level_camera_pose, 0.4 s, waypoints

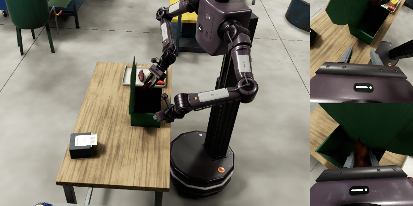R -2 1166 1546, -58 72 -39, -57 -2 82, 40. L 68 1114 1215, -31 72 62, 90 0 45, 55. Base. Camera 1332, 2 65 76, 100 -3 0
R500791637442572461443498582040 L517778554469572562590500545055 B500500500

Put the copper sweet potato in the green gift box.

R497794606434572479470500595033 L517778553
